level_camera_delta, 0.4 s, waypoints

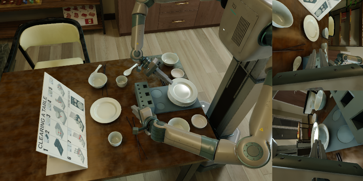R 217 952 848, 78 43 -46, -37 90 22, 3. L 7 923 633, -41 50 77, -25 -87 43, 15. Base. Camera 1039, 1 77 64, 100 -2 0

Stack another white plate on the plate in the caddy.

R500500500500500499497 L441533480497462500500 B500500500
